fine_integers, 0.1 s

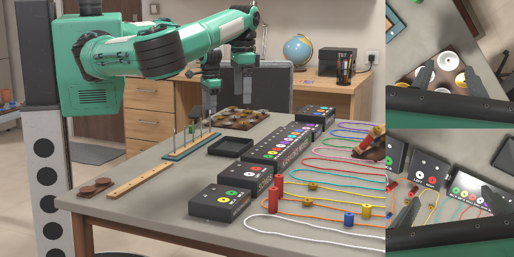R 461 -323 245, 0 0 -100, 0 100 0, 110. L 455 248 68, -1 0 -100, -18 98 0, 56. Base. Camera 156 -1776 569, 11 96 -27, 99 -12 -2
46083,-32328,24475,3,31412,-10,11000,45545,24842,6773,2766,-31245,-27,5601,0,0,0

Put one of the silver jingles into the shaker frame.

46080,-32319,24467,2,31417,-9,11000,45579,24804,6792,2755,-31228,-41,5601,9,-12,2
